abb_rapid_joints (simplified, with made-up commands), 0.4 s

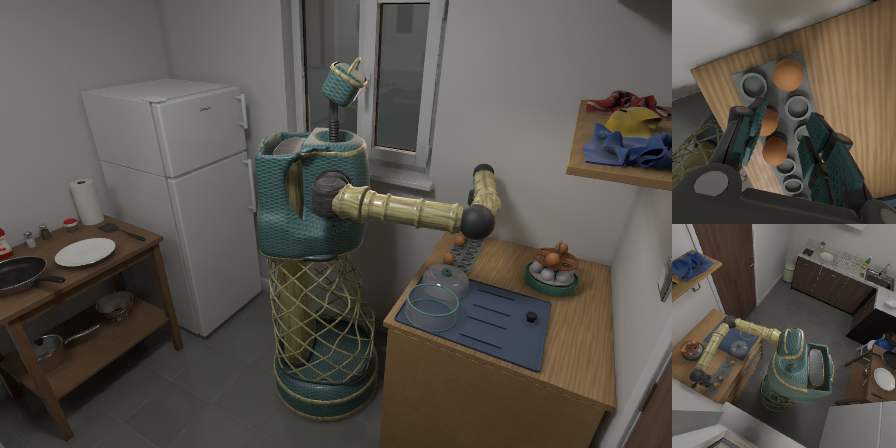R joints 90 17 90 100 90 90 48, 671 137 113, 0 0 -100, 57 -82 0, 48. Torso joints 659. Base. Camera 320 -1563 956, -15 87 -47, 99 17 0
MoveAbsJ [90.1,16.6,89.7,99.9,89.9,89.8,48.4], v10, fine, tool0;
g_MoveTo 47.5;
Set_torso [658.5];
Set_base [0.0,0.0,0.0];

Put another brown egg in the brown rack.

MoveAbsJ [89.6,15.5,89.2,101.7,89.6,88.9,52.7], v80, fine, tool0;
